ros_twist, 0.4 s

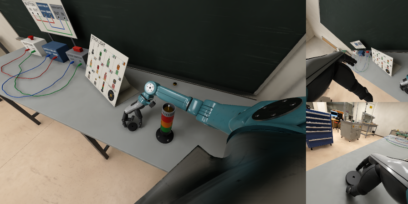R 455 -168 15, -38 32 -87, 65 76 0, 38, tips 15 11 124, 15 84 126, 6 43 74. L 398 -68 701, 12 0 -99, -99 0 -12, 96, tips 15 12 123, 21 -106 124, 4 -106 125. Base. Camera 123 -48 580, 52 -41 -75, -61 -79 0

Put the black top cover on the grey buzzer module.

right_twist: {linear: {x: 0.000, y: 0.000, z: 0.000}, angular: {x: 0.00, y: 0.00, z: 0.00}}
right_gripper: {position: 0.028}
right_thumb: {thumb_x: 0.000, thumb_y: 0.008, thumb_z: 0.000}
right_index: {index_x: 0.000, index_y: -0.017, index_z: 0.000}
right_middle: {middle_x: 0.000, middle_y: 0.000, middle_z: 0.000}
left_twist: {linear: {x: 0.000, y: 0.000, z: 0.000}, angular: {x: 0.00, y: 0.00, z: 0.00}}
left_gripper: {position: 0.096}
left_thumb: {thumb_x: 0.000, thumb_y: 0.000, thumb_z: 0.000}
left_index: {index_x: 0.000, index_y: 0.000, index_z: 0.000}
left_middle: {middle_x: 0.000, middle_y: 0.000, middle_z: 0.000}
cmd_vel: {linear: {x: 0.000, y: 0.000}, angular: {z: 0.000}}
